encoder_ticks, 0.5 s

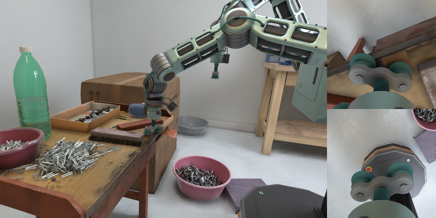R joints 152 -4 40 107 22 -47 21, 458 -22 835, 0 0 -100, 0 -100 0, 40. L joints 110 -19 -26 65 -41 -39 0, 661 153 629, 1 0 -100, 61 79 0, 40. Torso joints 419. Camera 419 860 934, 27 -92 -27, -96 -29 4
3774,2003,2500,3261,2297,1518,2290,40,3300,1827,1755,2784,1583,1610,2050,40,419

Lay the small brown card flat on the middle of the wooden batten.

3774,2003,2500,3260,2297,1517,2289,40,3283,1828,1755,2776,1592,1618,2048,40,419
